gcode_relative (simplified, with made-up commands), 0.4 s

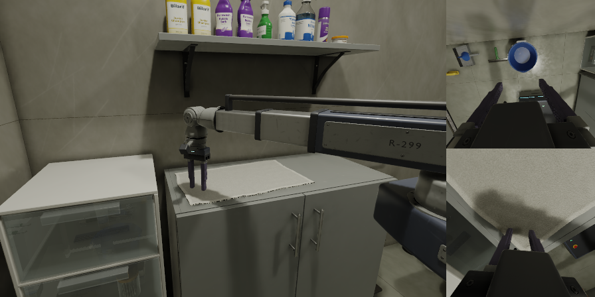R 408 -690 839, 0 0 -100, -72 69 0, 35. L 793 170 840, 0 0 -100, 0 -100 0, 80. Camera 561 53 1182, -30 -92 -27, -95 31 0

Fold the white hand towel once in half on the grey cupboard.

T1 G91 G1 X20.3 Y39.1 Z0.0 A0.1 B0.1 C0.9 S62.2
T2 G91 G1 X0.0 Y0.1 Z0.0
